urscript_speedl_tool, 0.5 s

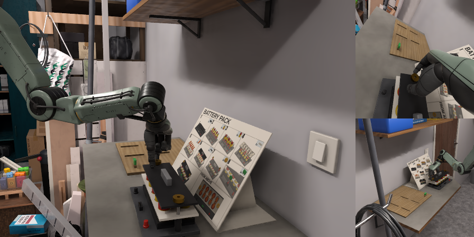R -72 336 919, -1 100 0, 15 0 99, 25, tips 20 26 149, 20 88 151, 8 53 90, -13 49 80. Base. Camera 453, 0 20 98, 100 -2 0

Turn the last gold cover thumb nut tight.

speedl(in_tool([-0.027, -0.062, 0.000, 0.00, 0.00, 0.00]), a=5)
rq_move(200)
set_thumb([0.000, 0.000, 0.000])
set_index([-0.001, -0.002, -0.002])
set_middle([0.000, 0.000, 0.000])
set_ring([0.000, 0.000, 0.000])
set_base([0.000, 0.000, 0.000])
